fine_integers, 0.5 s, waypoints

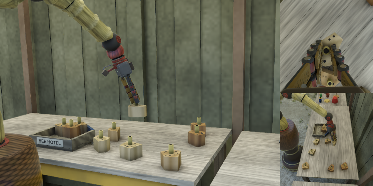R 656 -327 180, 19 -31 -93, -85 -52 0, 16. Camera -735 -701 416, 96 24 -15, 24 -97 -3
65622,-32655,17955,25526,-14323,4788,1556

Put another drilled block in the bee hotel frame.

55711,-15137,17467,25374,-14513,4692,0
